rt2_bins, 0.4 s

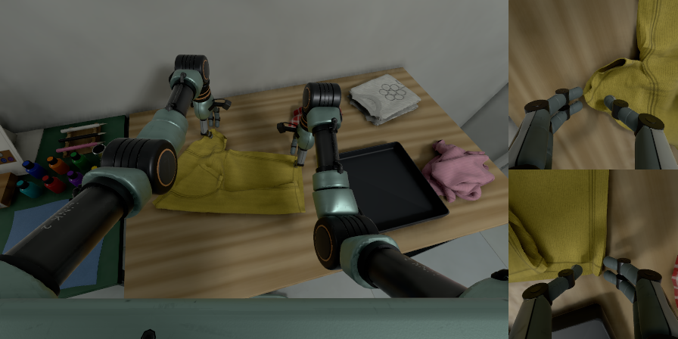R 561 -133 833, 0 9 -100, 99 -10 -1, 30, tips 0 -24 146, 12 23 147, -12 23 147. L 679 143 833, 4 -6 -100, -98 18 -5, 30, tips 0 24 146, 12 -23 147, -12 -23 147. Base. Head 0 57. Camera 126 0 1448, 54 0 -84, 0 -100 0

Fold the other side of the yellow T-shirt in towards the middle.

0 128 128 117 128 128 128 195 128 128 128 128 128 128 128 128 128 128 128 117 128 128 128 194 128 128 128 128 128 128 128 128 128 128 128 128 128 128
